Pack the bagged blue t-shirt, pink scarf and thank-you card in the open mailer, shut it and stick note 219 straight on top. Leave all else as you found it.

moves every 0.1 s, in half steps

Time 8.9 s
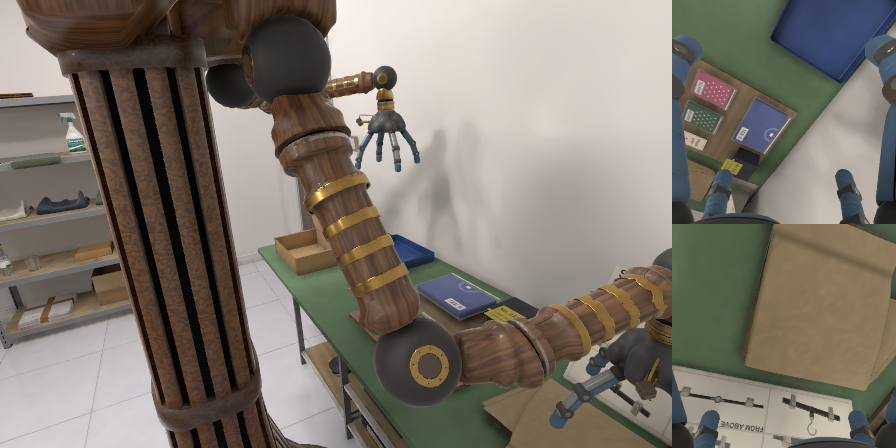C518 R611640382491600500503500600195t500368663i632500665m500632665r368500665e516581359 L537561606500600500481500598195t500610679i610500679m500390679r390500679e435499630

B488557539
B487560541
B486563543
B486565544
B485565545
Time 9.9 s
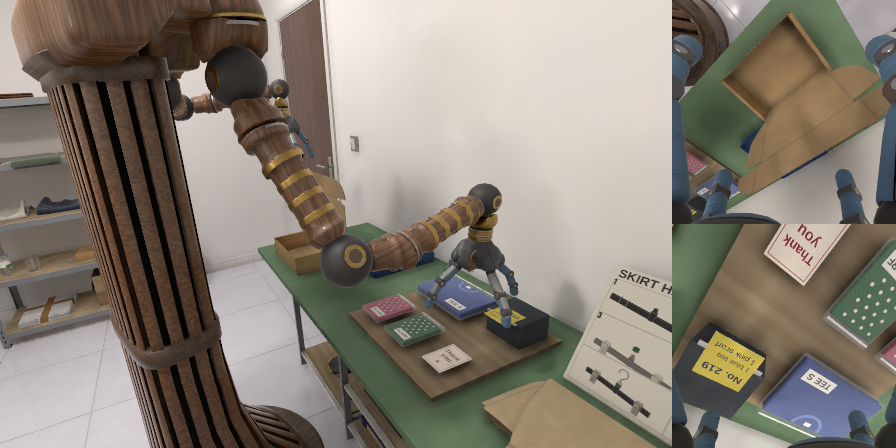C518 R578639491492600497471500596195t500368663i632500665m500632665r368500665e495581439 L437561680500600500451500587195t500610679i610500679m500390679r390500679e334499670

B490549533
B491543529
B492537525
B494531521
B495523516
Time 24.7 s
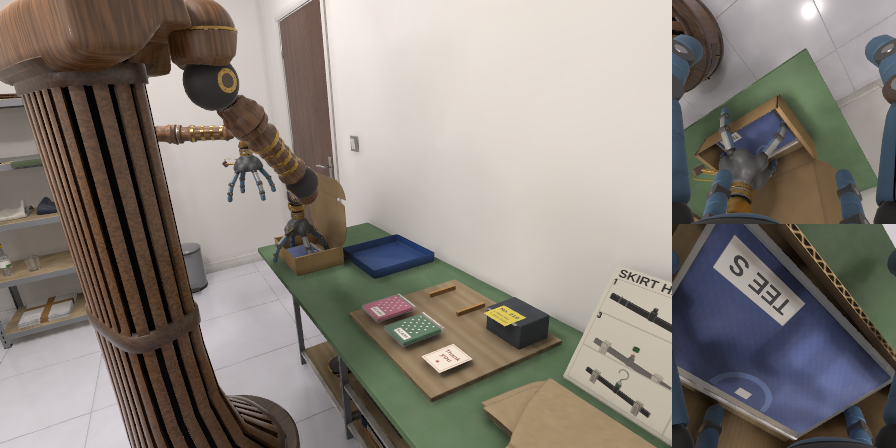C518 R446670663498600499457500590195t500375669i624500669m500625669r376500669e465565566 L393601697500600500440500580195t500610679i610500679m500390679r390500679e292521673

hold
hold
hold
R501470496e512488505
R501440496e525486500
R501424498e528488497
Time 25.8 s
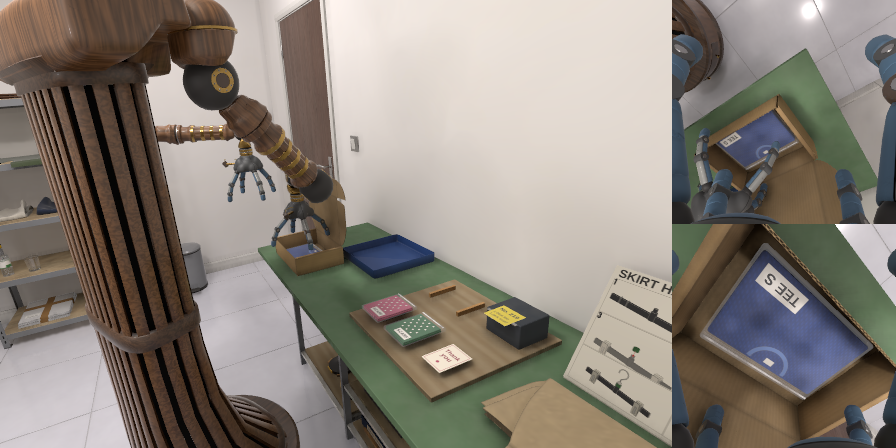C518 R450648654498600500462500593195t500375669i624500669m500625669r376500669e478568553 L393602697500600500440500580195t500610679i610500679m500390679r390500679e292521673

R541494396498516501500t500509506i492500506m500493506r507500506e526540404
R545494395498516501500t500512508i488500508m500489508r511500508e518540402
R546494399498516499500t500511507i488500508m500487508r513500508e508536405
R547496403498514499500t500509504i487500505m500485505r515500505e492538407
R546496407498514499500t500507502i486500502m500486502r515500502e481536412
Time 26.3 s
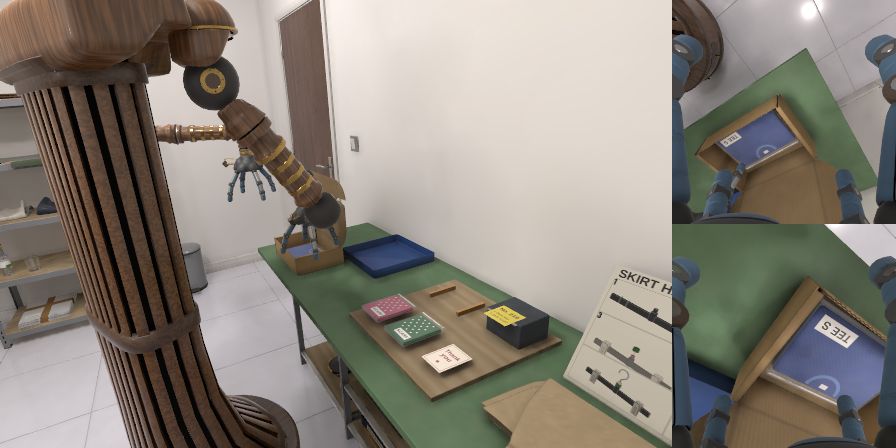C518 R460646630498600501475499597195t500388678i612500678m500613678r388500678e481580524 L393601697500600500440500580195t500610679i610500679m500390679r390500679e292521673

R545496410498514499500t500506500i489500500m500489500r511500500
R547496413498514499500t500505500i497500500m500496500r504500500e490518424
R548498417498514499500t500505500i498500500m500498500r501500500e521498430
R550498416496514499500t500502500i499500500e556474431
R555498409496514501500t500503500e569462424
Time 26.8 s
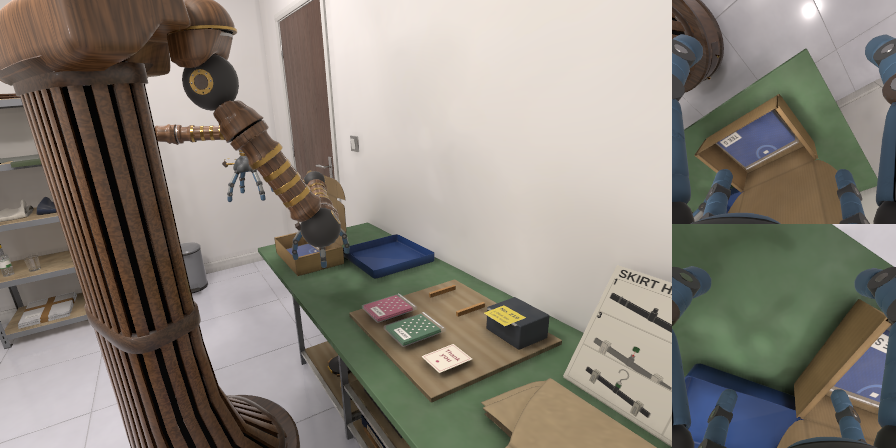C518 R474645605499600501489499599181t500399679i599500679m500599679r401500679e483583500 L393601697500600500440500580195t500610679i610500679m500390679r390500679e292521673

R559498404498516501500t500502501i496500501m500494501r506500501e544470414
R561498403498516501500t500501500i501500500m500499500r500500499e516482413
R562496405498516501500t500502500i498500500m500497500r503500500
R562496405498516501500t500501499i501500499m500503499r498500499
R564498405498516501500r498500500
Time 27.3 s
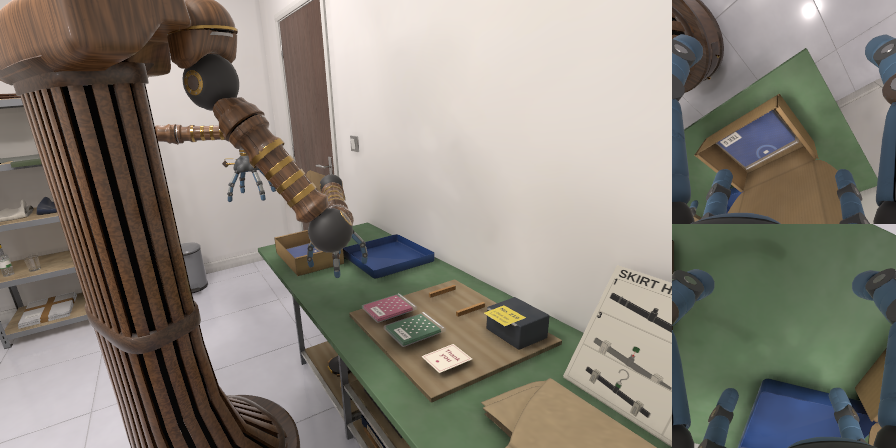C518 R490644580500600501504499600175t500402679i597500679m500596679r403500679e488577475 L393601696500600500440500580195t500610679i610500679m500390679r390500679e292521673

R564500407498518501500m500503500
R563498409498518501500i501500500m500501500
R563498409498516501500
R563498409498516501500
R561498410498516501500e511456431
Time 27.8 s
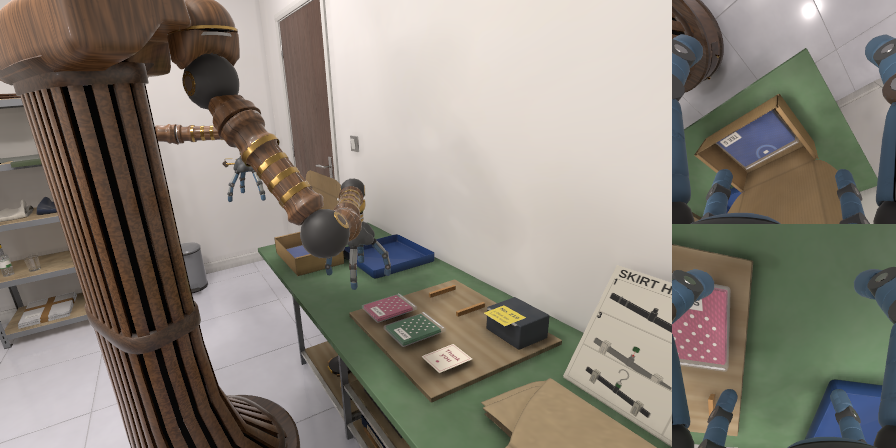C518 R506644558499600500518500598178t500401679i599500679m500599679r401500679e486571453 L393601697500600500440500580195t500610679i610500679m500390679r390500679e292521673

R560498408499516498500e519444431
R562498407499518498500e525432431
R556498413500516500500e540418438
R547496428500514500500e535428452
R534498448500510500500e513460470
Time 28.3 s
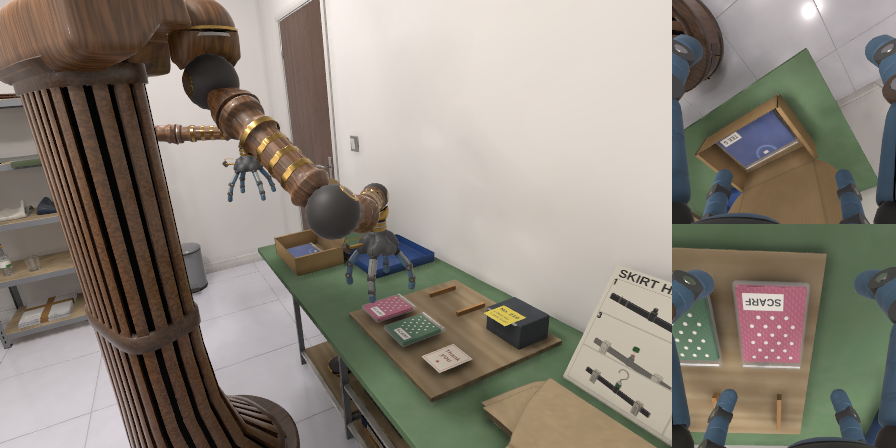C518 R523644532500600500534500594178t500401679i599500679m500599679r401500679e492552434 L393601696500600500440500580195t500610679i610500679m500390679r390500679e292521673

R516498473
hold
R498498501
hold
hold
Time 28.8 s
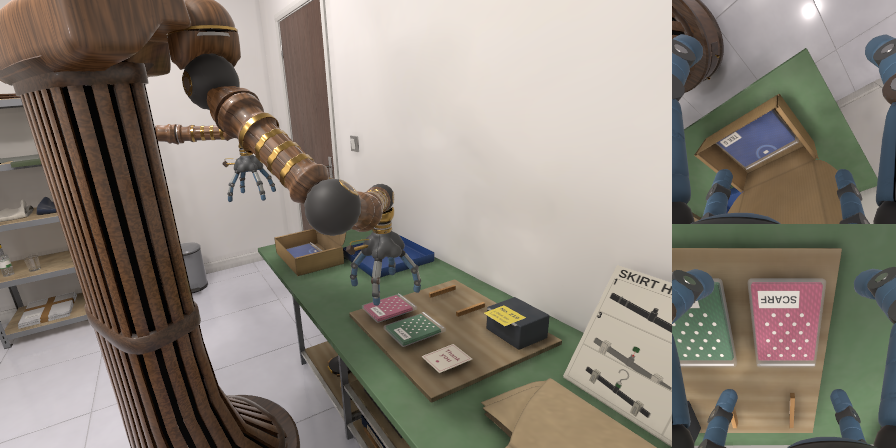C518 R526644529500600500536500593178t500401679i599500679m500599679r401500679e492550432 L393601697500600500440500580195t500610679i610500679m500390679r390500679e292521673

hold
R498500501
R496500501
hold
hold
R502522501
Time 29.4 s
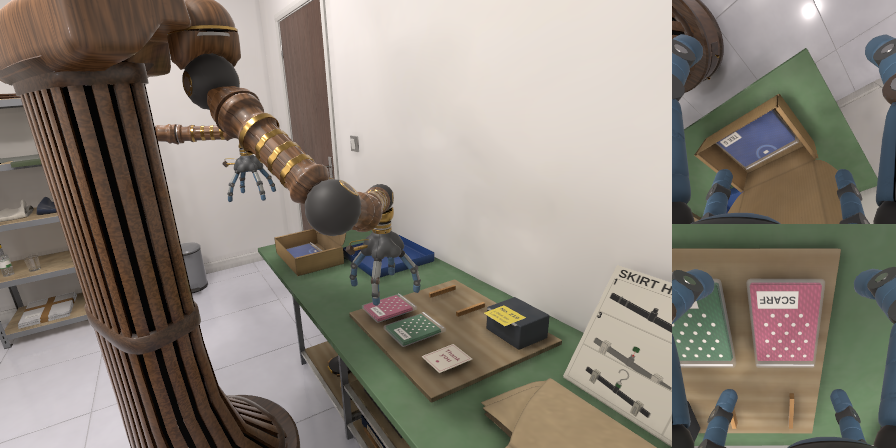C518 R525644529500600500536500593178t500401679i599500679m500599679r401500679e492551432 L393601696500600500440500580195t500610679i610500679m500390679r390500679e292521673

R505548503
R505562503
R505562503
R502552501
R502538499
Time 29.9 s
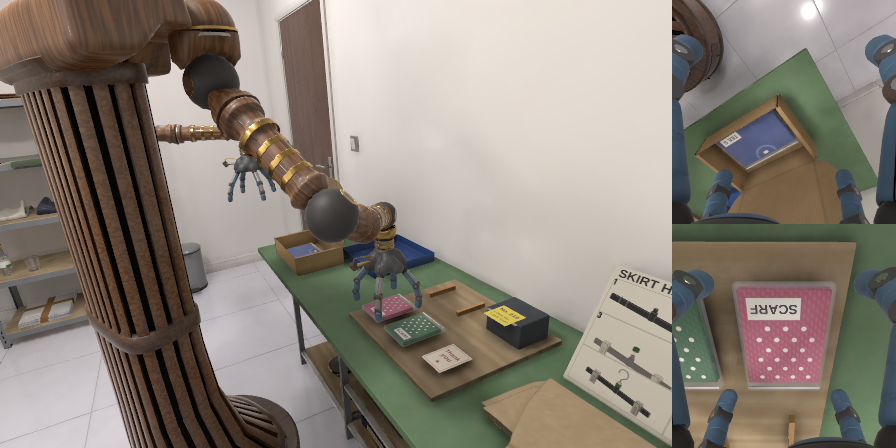C518 R527659530500600500536500593178t500401679i599500679m500599679r401500679e491556438 L393601696500600500440500580195t500610679i610500679m500390679r390500679e292521673

R499532498
R498530499
R498518499
hold
R499498498
Rt500504500i498500500m500497500r503500500
Rt500506500i495500500m500494500r505500500
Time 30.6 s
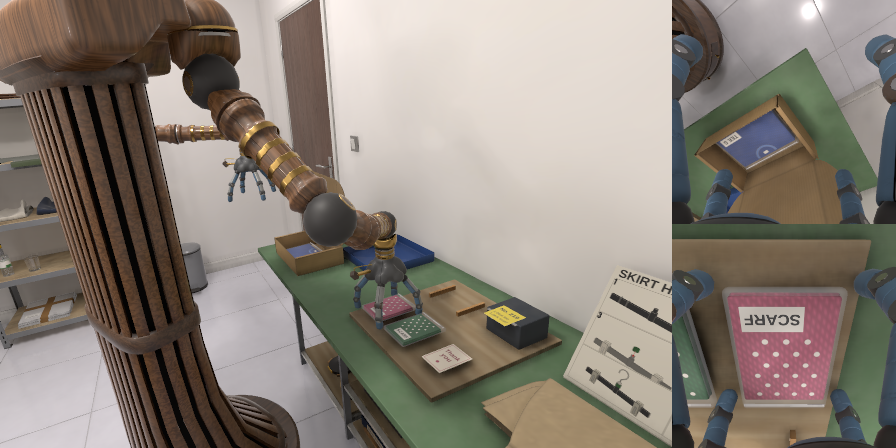C518 R527665530500600500536500593174t500404679i598500679m500597679r403500679e490559439 L393601696500600500440500580195t500610679i610500679m500390679r390500679e292521673

Rr505500500
Ri495500500m500494500r505500500
Rt500501500i495500500m500494500r505500500
Rt500502500i495500500m500494500r505500500
Rt500502500i495500500m500494500r505500500
Rt500503500i495500500m500494500r505500500
Rt500504500i495500500m500494500r506500500
Rt500504500i495500500m500499500r501500500
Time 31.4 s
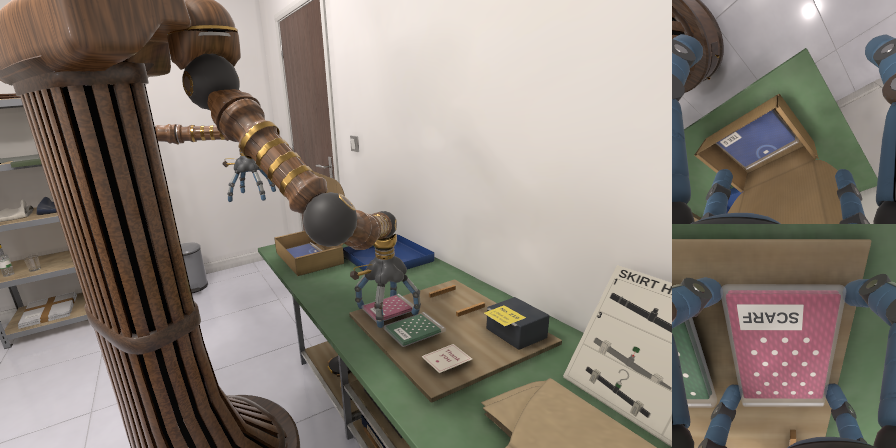C518 R527665530500600500536500593155t500410679i587500679m500585678r413500679e490559439 L393601696500600500440500580195t500610679i610500679m500390679r390500679e292521673

Rt500504500i495500500
Rt500500501i498500500m499497500r503501500
Rt500503501i494500501m499491501r509501501
Rt500506501i489499501m500486501r514500501
Rt500509500i487499500m499485500r515501500
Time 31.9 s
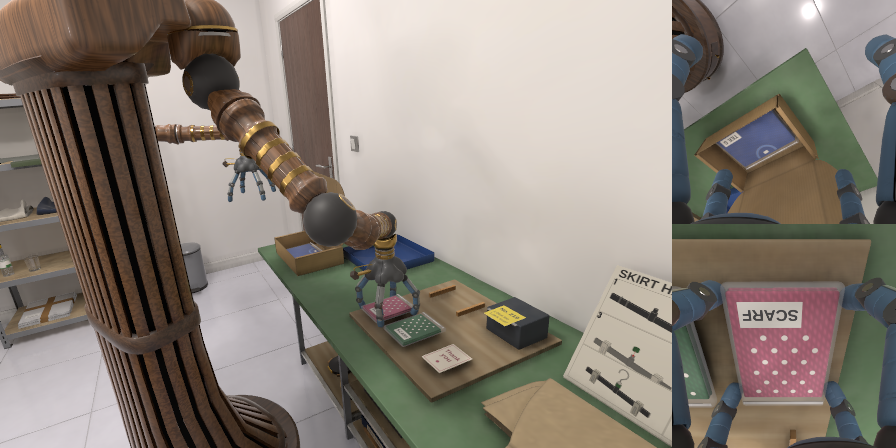C518 R527665530500600500536500593146t500414679i581501679m502580679r417498679e490559439 L393601696500600500440500580195t500610679i610500679m500390679r390500679e292521673

Ri489499500m498488500r513502500
Ri491499500m497490500
hold
Rm497491500
Ri492498500
hold
Ri493498500
Rr509503500
Ri494499500
hold
hold
Rm497493500
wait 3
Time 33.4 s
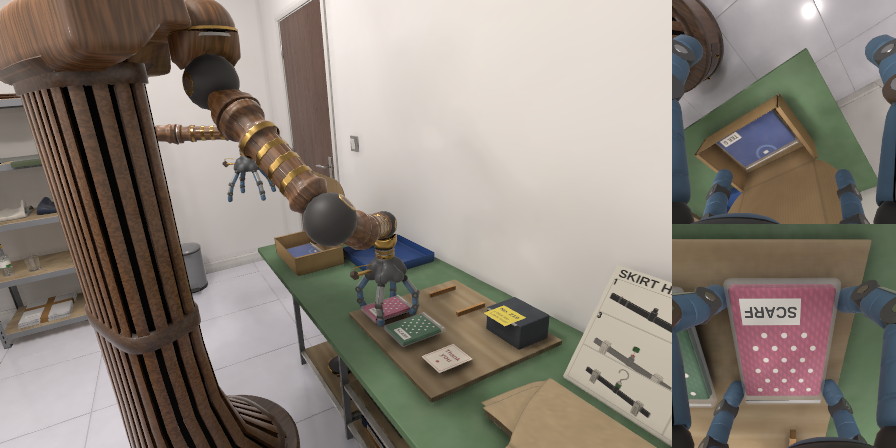C518 R527665530500600500536500593138t500418679i578500679m501576679r421499679e490559439 L393601696500600500440500580195t500610679i610500679m500390679r390500679e292521673

R498474499r508502500
R495452503
R484452525
R468464550
R453476572
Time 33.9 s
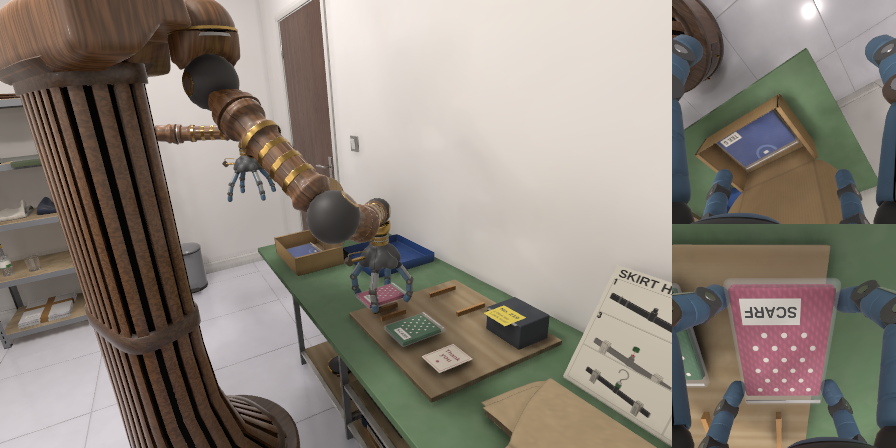C518 R522656538500600500536500593138t500418679i577500679m501576679r421499679e492558440 L393601696500600500440500580195t500610679i610500679m500390679r390500679e292521673

R446482585
R441486590
R440486588
R443486589
R443486589r508501500
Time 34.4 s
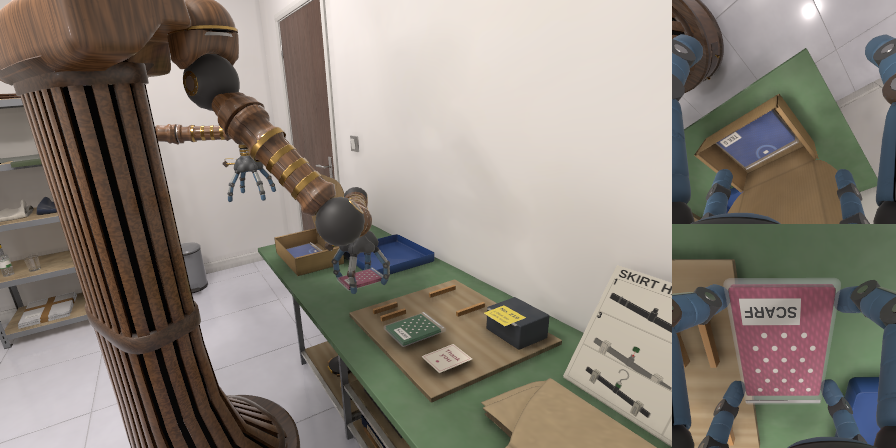C518 R507652562500600500536500593138t500418679i577500679m501576679r421499679e495566458 L393601697500600500440500580195t500610679i610500679m500390679r390500679e292521673

R443486589
R443486589
R443486591
R445486591e502520593
R447486588502498499500e502514593
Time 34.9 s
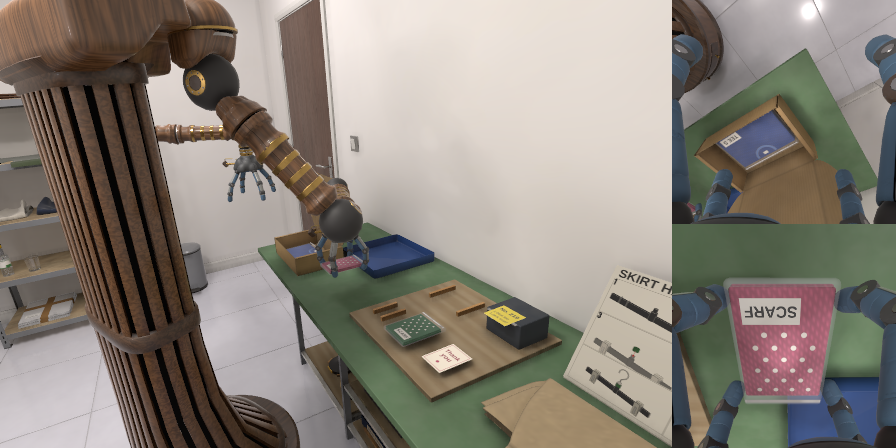C518 R492648588500600499536500593138t500418679i577500679m501576679r421498679e495574481 L393601697500600500440500580195t500610679i610500679m500390679r390500679e292521673

R445488589e496514594
R447488588i494498500r508502500e492510597
R445488591e491506600
R447490590e489500600
R447492590e489494600
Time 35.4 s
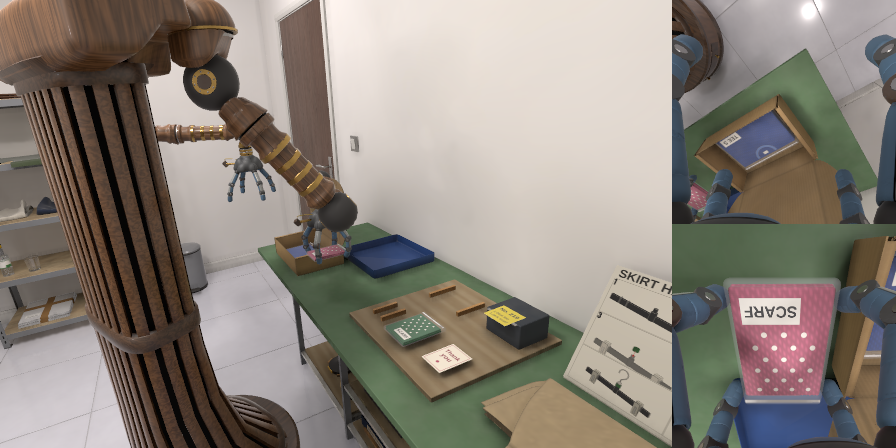C518 R477646613500600499535501594138t500418679i577499679m501576679r421498679e493576508 L393601697500600500440500580195t500610679i610500679m500390679r390500679e292521673

R448492592i494499500e489488600
R450492592
R450492592
R452494591
R450496592e477468603
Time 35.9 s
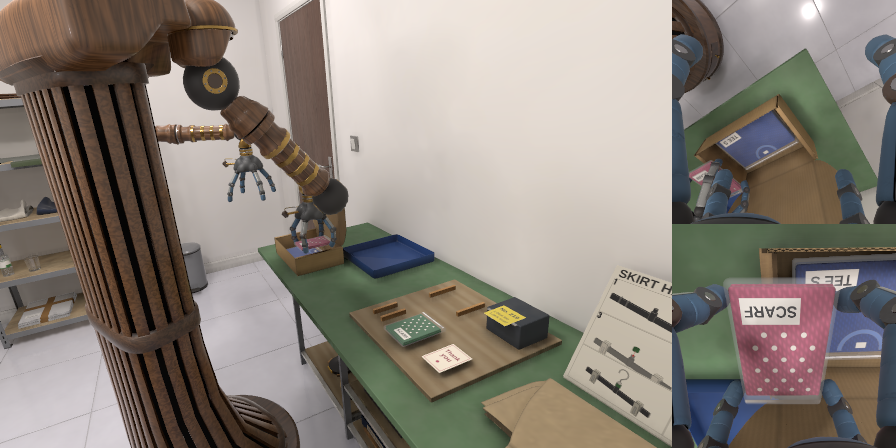C518 R463645639500600499535501594138t500418679i577499679m501576679r421498679e488571535 L393601697500600500440500580195t500610679i610500679m500390679r390500679e292521673

R450496594504498499500e476462604
R452496593e467460602
R453498589
R462498576
R474498557
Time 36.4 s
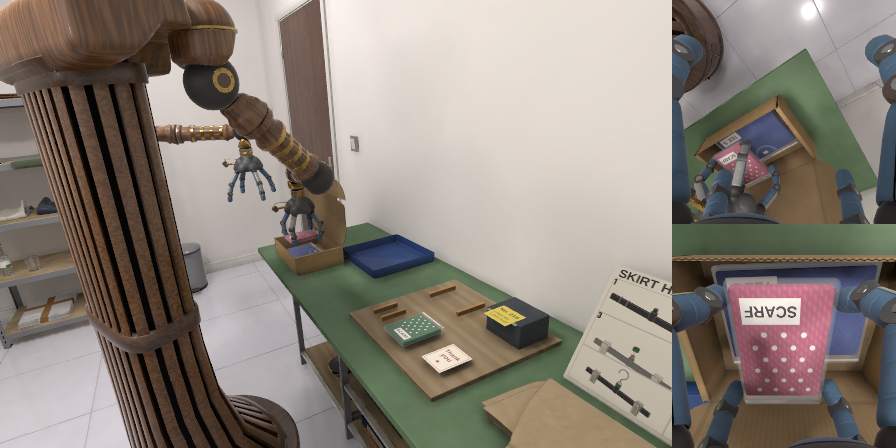C518 R450645662501600499534501594138t500418679i577499679m501576679r421498679e478562561 L393602697500600500440500580195t500610679i610500679m500390679r390500679e292521673

R489496530
R500498506
hold
hold
Rr509503500
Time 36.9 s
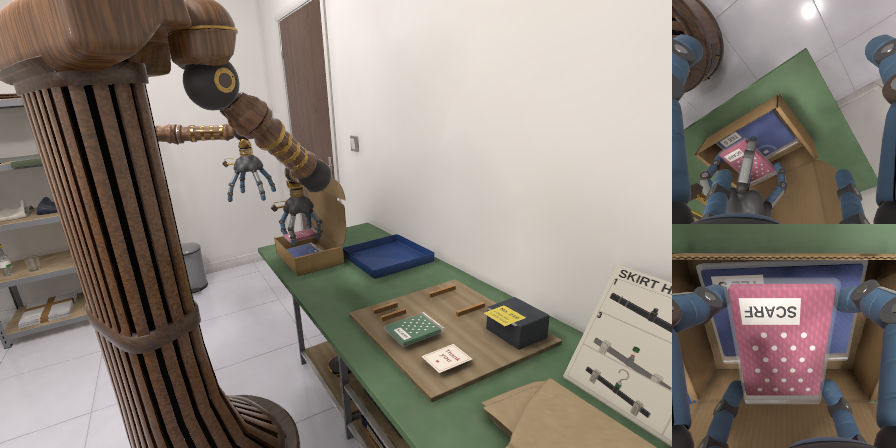C518 R449645665500600500534500594138t500418679i577499679m501576679r421498679e476560564 L393601696500600500440500580195t500610679i610500679m500390679r390500679e292521673

hold
hold
R503496497
hold
hold
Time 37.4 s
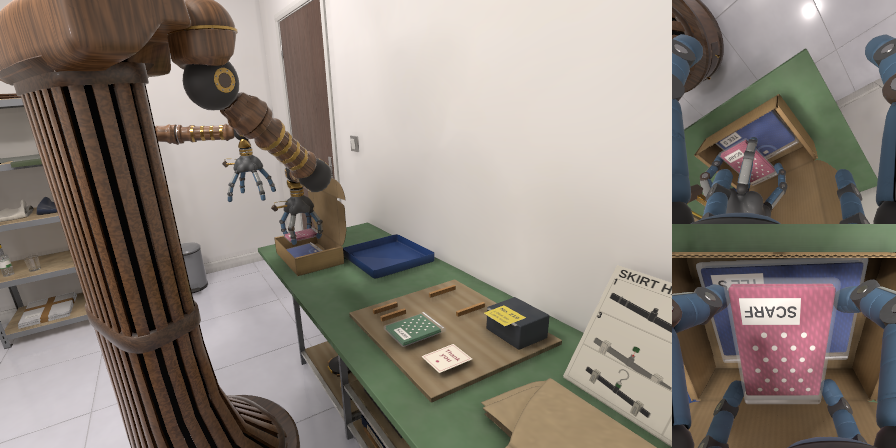C518 R449645665501600500534499594138t500419679i577499679m501576679r421499679e476560564 L393601697500600500440500580195t500610679i610500679m500390679r390500679e292521673

hold
hold
R504522499
R506546500
R508558500
R509556502r509502500
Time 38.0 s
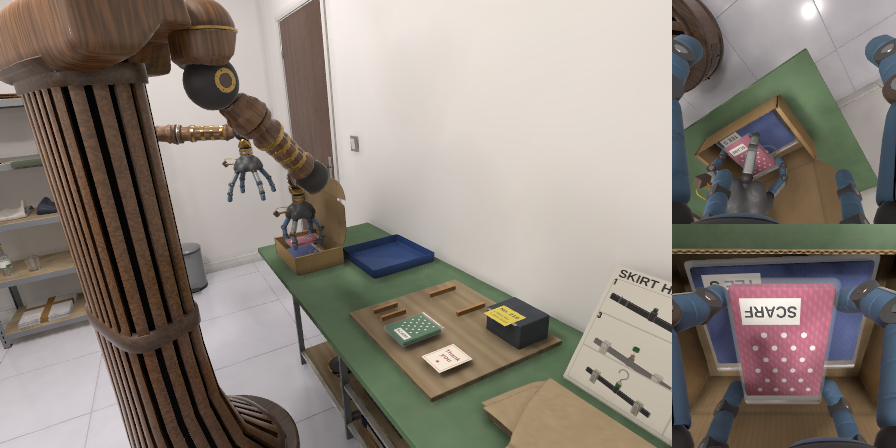C518 R450653666500600500534500594138t500419679i577499679m501576679r421499679e473561565 L393601697500600500440500580195t500610679i610500679m500390679r390500679e292521673

R506546500e480496520
R504534499
R503526497
R501524496500498500500t500502500i496499500m498495499r507501500
R499514496t500501500i499500500m499498500r502500500
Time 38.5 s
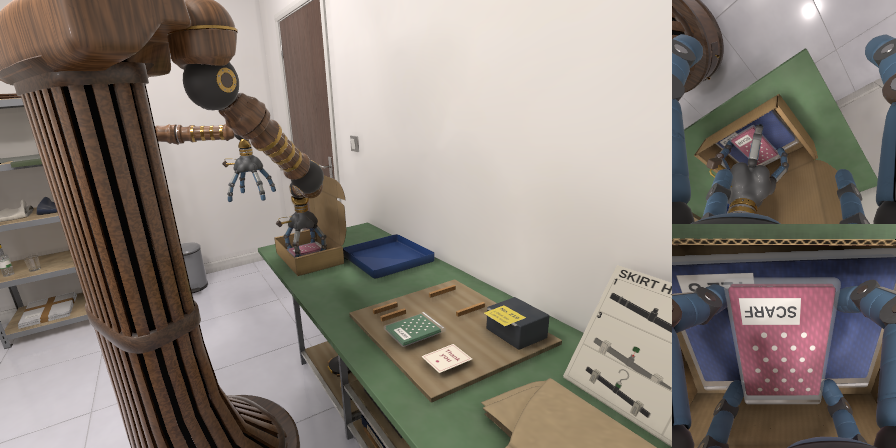C518 R452664666500600500534500594138t500418679i577499679m501576679r421499679e469561568 L393601697500600500440500580195t500610679i610500679m500390679r390500679e292521673

Rt500499500i501500500m500501500r499500500
Rt500499500i501500500m500502500
Rt500498500i502500500m500502500r498501500
Rt500497500i503499500m499502500r498501500
Rt500494500i507499500m499508500r494501500
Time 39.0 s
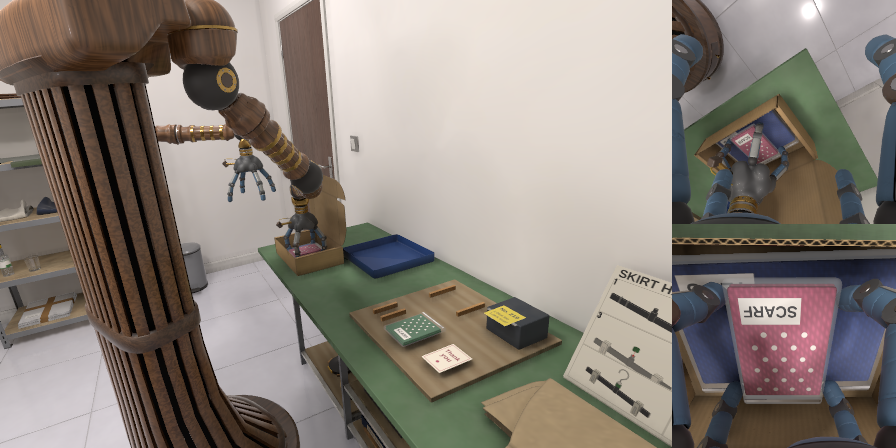C518 R452665666500600500534500594145t500415679i580500679m501579679r418498679e469562568 L393601697500600500440500580195t500610679i610500679m500390679r390500679e292521673

Rt500488500i514499500m499516500r488502500
Rt500489500i518500500m499516500r486502500
Rt500495500i516500499m499509500r492501500
Ri506501499r498500500
Rt500501500i498501500
Ri495500500
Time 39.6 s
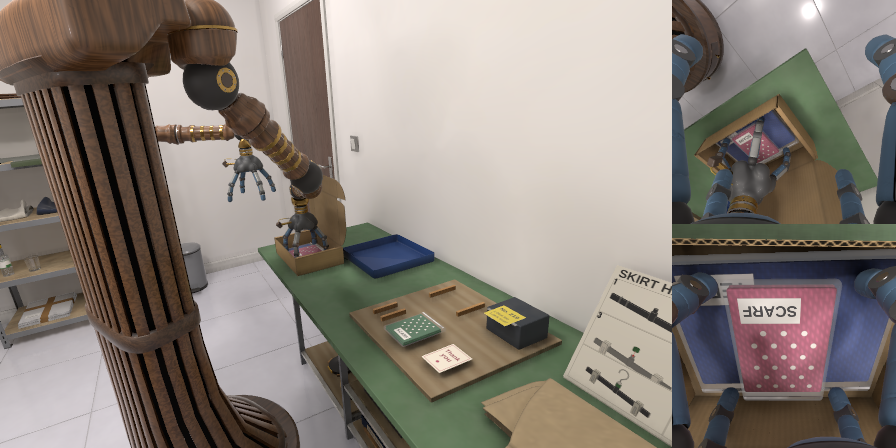C518 R451665666501600500534500594171t500405679i598500679m500595679r405500679e469562568 L393601697500600500440500580195t500610679i610500679m500390679r390500679e292521673

hold
Ri498500500
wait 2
R499468498
R501440496
R506428484
